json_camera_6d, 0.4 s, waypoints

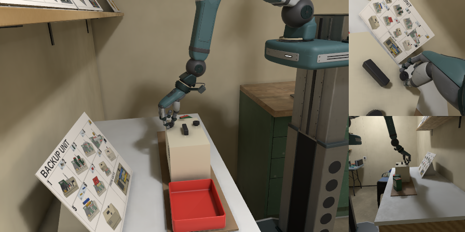R -16 30 1086, 4 93 37, -96 14 -24, 2, tips 0 34 124, 30 59 126, 7 44 72. Camera 587, -5 -94 -35
{"arm": {"position": [-0.016, 0.030, 1.086], "rotation": [0.269, 0.342, -0.901, -0.962, 0.135, -0.236], "gripper": 0.002, "thumb": [0.000, 0.034, 0.124], "index": [0.030, 0.059, 0.126], "middle": [0.007, 0.044, 0.072]}}

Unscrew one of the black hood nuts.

{"arm": {"position": [-0.016, 0.030, 1.086], "rotation": [0.269, 0.343, -0.900, -0.962, 0.136, -0.236], "gripper": 0.016, "thumb": [0.014, 0.024, 0.124], "index": [0.016, 0.068, 0.126], "middle": [0.007, 0.044, 0.072]}}
